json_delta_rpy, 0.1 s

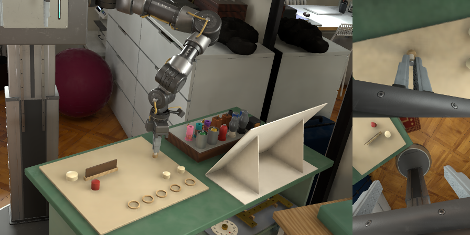R 383 -53 509, 0 0 -100, 0 -100 0, 110. L 383 392 47, 0 0 -100, 100 -9 0, 9. Base. Camera 1734 -133 925, -82 36 -46, 34 93 12

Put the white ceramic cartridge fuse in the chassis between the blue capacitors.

{"left": {"position": {"x": 0.0, "y": 0.1, "z": 6.7}, "grip": 0.00}}
